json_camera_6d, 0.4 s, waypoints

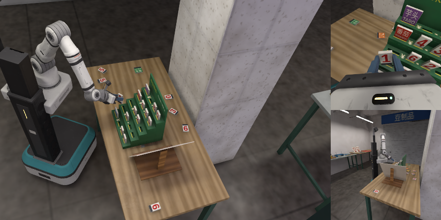R -289 -77 1840, 53 3 84, 76 43 -49, 37. Base. Camera 1572, 11 -63 -77
{"arm": {"position": [-0.289, -0.077, 1.840], "rotation": [0.379, -0.902, -0.207, 0.755, 0.430, -0.494], "gripper": 0.037}, "base": [0.000, 0.000, 0.000]}

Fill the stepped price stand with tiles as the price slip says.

{"arm": {"position": [-0.300, 0.031, 1.837], "rotation": [0.485, -0.714, -0.505, 0.427, 0.697, -0.576], "gripper": 0.000}, "base": [0.000, 0.000, 0.001]}
